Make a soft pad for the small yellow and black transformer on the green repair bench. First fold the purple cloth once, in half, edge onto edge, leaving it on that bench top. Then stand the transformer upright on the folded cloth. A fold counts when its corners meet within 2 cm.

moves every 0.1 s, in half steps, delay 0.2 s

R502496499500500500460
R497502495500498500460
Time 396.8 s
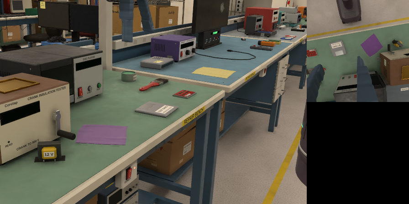C518 R483544539501600500450500413116e533446515

R495514486499494502460
R489534472498486501500
R482552458496480501460
R476568448495476503460
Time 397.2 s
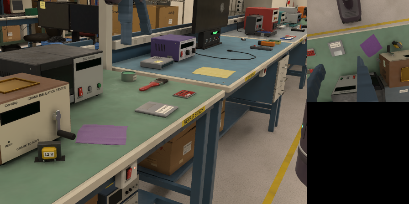C518 R482546537500600499453499411106e532447515

R475574446495476503465
R475576444495474503500
R474578442495472503500
R476576442495472505500
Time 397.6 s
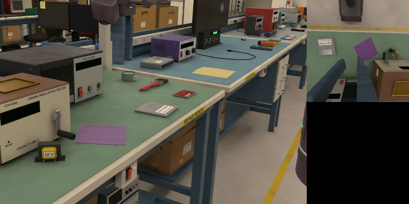C518 R476562526500600496470496405042e526456511

R474578442495474505500
R475576446495476505500
R478576451495478503500
R485576463495482503500
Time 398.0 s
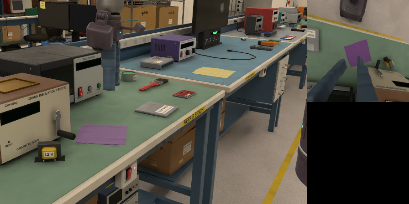C518 R470579514500600492490492401042e520469506

R491572477497490503500
R501560490499496504500
R501540498
R502518501
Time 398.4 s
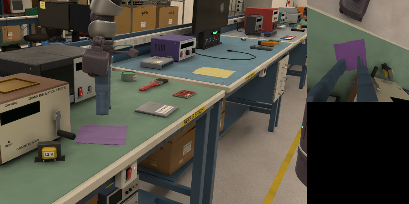C518 R467596507501599489501489401042e515484503

hold
R504498501500500500500
R504496501
hold
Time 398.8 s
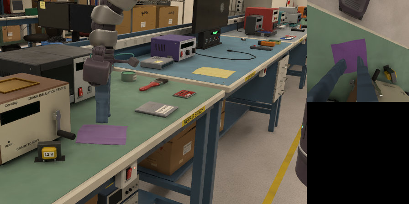C518 R466600507500599489502489401042e514488504

hold
hold
R504494501
hold
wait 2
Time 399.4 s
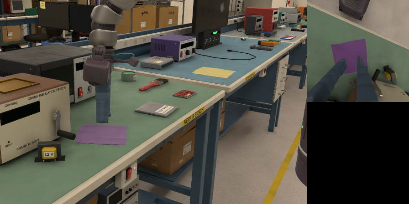C518 R467600507500599489502489401042e514488504

R504508501
R504520501
R505534503
R505540503
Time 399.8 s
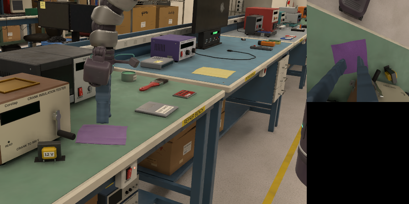C518 R467601507500599489502489401042e514489504

R503536503
R500524500499500502500
R500516500
R502510501
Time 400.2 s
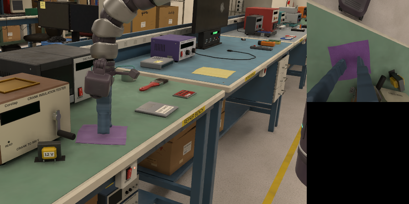C518 R467609507501599489502489401042e514496504

R502504501
hold
hold
R502502501
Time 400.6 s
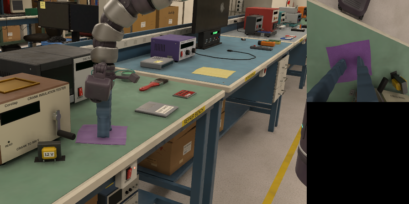C518 R467612507500599489502489401042e514499505

R502506501
R502506501
hold
R502506499
hold
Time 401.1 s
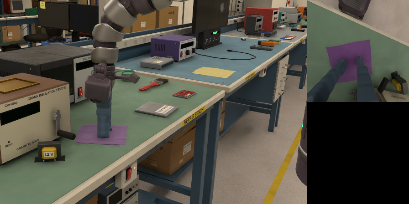C518 R467612508500599490502490401041e514499504

hold
R502508499
hold
R502510499
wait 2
R502510499490500499491
R502510499485500500500
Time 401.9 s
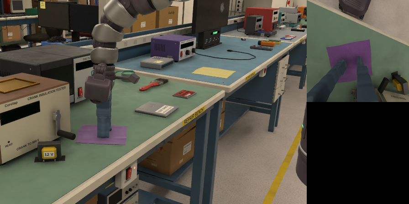C518 R467612508500600491501491400041e513499504

R505510497
hold
hold
hold
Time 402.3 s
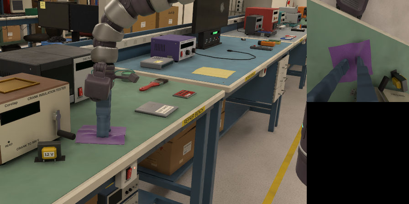C518 R467612508500599486501486401032e514501507

hold
R508500494498500499500
R508490494502500501500
R506480493504500499500
R503474495506498500500
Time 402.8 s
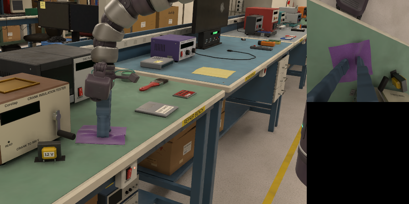C518 R467612508500599486501486401032e514500507

R501480498
R500490500
hold
hold
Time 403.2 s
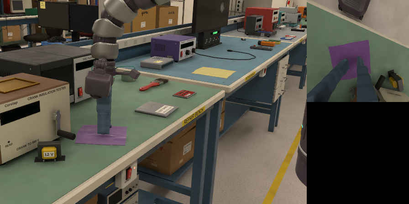C518 R467609507500599489502489401032e514495504

R503496490502500501527
R503498482
R501502480
R502508484
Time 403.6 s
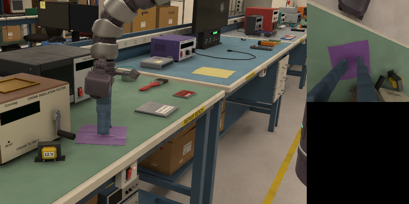C518 R467609506500599490502490401035e514495504

R503514490
R503516497
R504514499
R504512499500500500500
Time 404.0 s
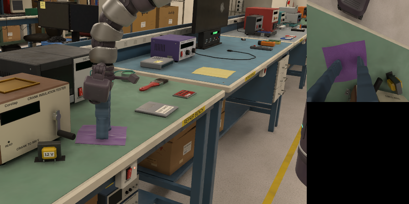C518 R467612502500600490502490401059e513497501

R504512499
hold
hold
R505510497494500500492
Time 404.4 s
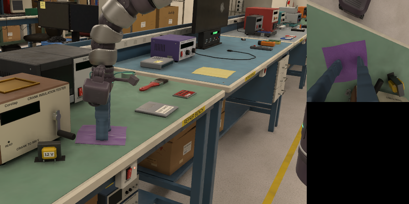C518 R467612503500600493502493400058e513497500

hold
R507508498
hold
hold
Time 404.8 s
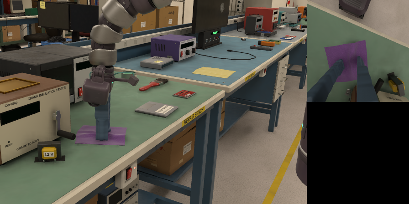C518 R467612503500600493502493400051e513497500

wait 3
R507508496492500498492
R507508496490500499500
hold
hold
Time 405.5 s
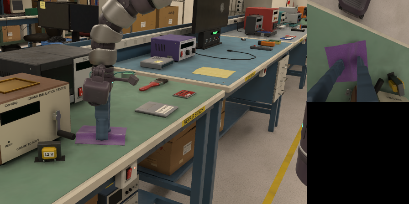C518 R467612503500600492502492400047e513498500

hold
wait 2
R505508495492500498494
R505508495490500499500
hold
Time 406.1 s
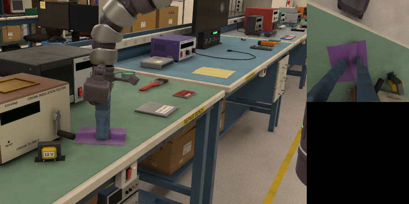C518 R467612503500600490502490400042e513498501

R505508497
hold
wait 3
R505508495492500500496
R505508495488500499500
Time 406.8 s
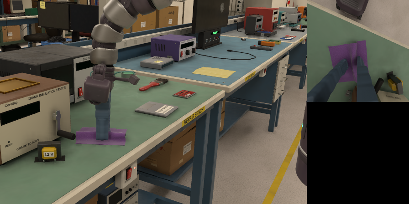C518 R467612503500599488502488401036e513498503

hold
hold
hold
hold
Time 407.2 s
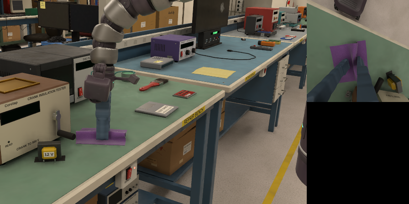C518 R467612503500599484502484401031e514500505

hold
R503508497492500500497
R503508497490500499500
R505508497492500500500
hold
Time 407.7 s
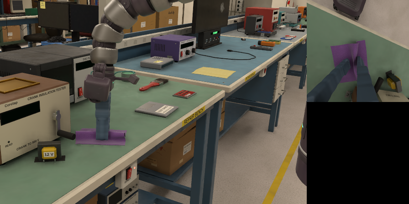C518 R467612503500598482501482402027e514500506

hold
hold
hold
R505508495492498500497
R507508496488498499500
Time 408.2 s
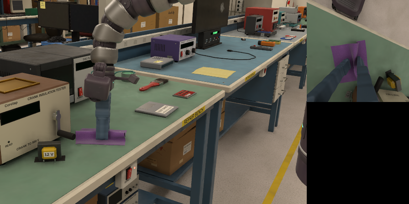C518 R467612503500598481501481402027e514501507

hold
hold
hold
hold
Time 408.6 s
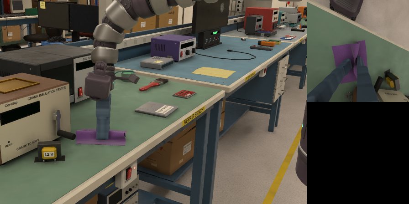C518 R467612503500597476502476403023e514503510

hold
R505508497492500500500
R505506497488500499500
R505506497490500499500
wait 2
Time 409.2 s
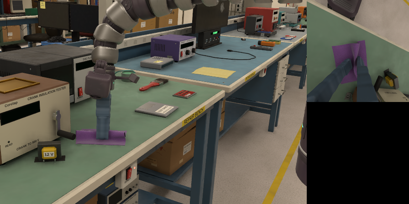C518 R467612503500596473502473404022e515505512

R505508497492500500496
R505508497485500500500e504544518
Re503538513
hold
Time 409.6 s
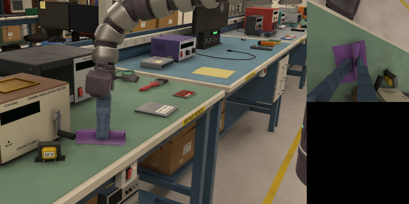C518 R467612503500595469502469405018e515506514

R503506497
hold
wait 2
R505506497498500499484
hold
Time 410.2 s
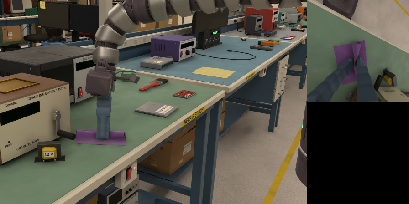C518 R467612503500594466502466406016e516509515

R503506497
hold
hold
hold
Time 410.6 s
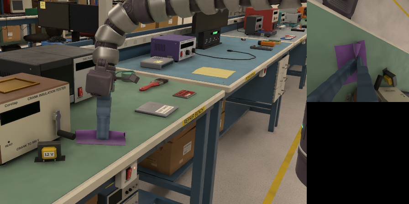C518 R467612503501594465501465406002e516510515

R505500497502500501500
R504492499506500502500
R503480505510500501500
R503464513515500500500
